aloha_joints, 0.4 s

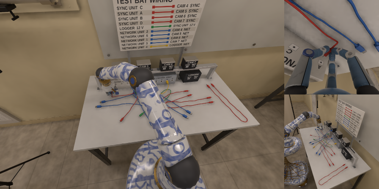R joints -15 57 27 68 -40 50 -50, 633 295 843, 26 0 -97, -21 98 -5, 5, tips 0 -15 147, 4 5 145, -7 6 145. Torso joints 504. Base. Head -8 50. Camera 17 140 1524, 64 -9 -77, -14 -99 0
[-0.270, 1.000, 0.475, 1.194, -0.697, 0.874, -0.867, 0.03, 0.000, -0.015, 0.147, 0.004, 0.005, 0.145, -0.007, 0.006, 0.145, 0.504, 0.000, 0.000, 0.000, -0.140, 0.872]

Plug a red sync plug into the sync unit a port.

[-0.270, 0.997, 0.473, 1.199, -0.699, 0.869, -0.862, 0.00, 0.000, 0.000, 0.139, -0.009, -0.006, 0.134, 0.007, -0.004, 0.135, 0.504, 0.000, 0.000, 0.000, -0.140, 0.872]
